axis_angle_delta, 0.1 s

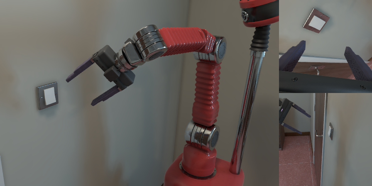R 499 -277 1298, 13 -78 -61, -46 50 -74, 100. Camera 1072 260 1555, -82 -47 -32, -51 86 5

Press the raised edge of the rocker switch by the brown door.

position: 0.0 0.0 0.0; rotation: 0.74 -0.66 0.09 0.1; gripper: 12.8
